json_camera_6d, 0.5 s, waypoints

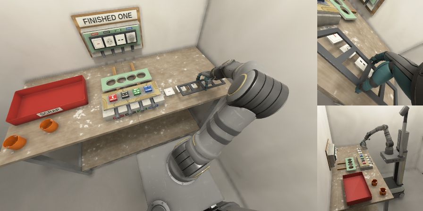R 262 -131 750, -1 57 82, -34 -77 54, 76, tips 13 -5 104, 20 83 105, 5 83 106. Base. Camera 642, 0 -57 -82
{"arm": {"position": [0.262, -0.131, 0.750], "rotation": [-0.941, 0.274, -0.199, -0.339, -0.773, 0.536], "gripper": 0.076, "thumb": [0.013, -0.005, 0.104], "index": [0.020, 0.083, 0.105], "middle": [0.005, 0.083, 0.106]}, "base": [0.000, 0.000, 0.000]}

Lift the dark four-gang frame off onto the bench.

{"arm": {"position": [0.286, -0.078, 0.815], "rotation": [-0.942, 0.275, -0.191, -0.335, -0.776, 0.535], "gripper": 0.061, "thumb": [0.014, 0.013, 0.106], "index": [0.019, 0.074, 0.106], "middle": [0.006, 0.076, 0.105]}, "base": [0.000, 0.000, 0.000]}
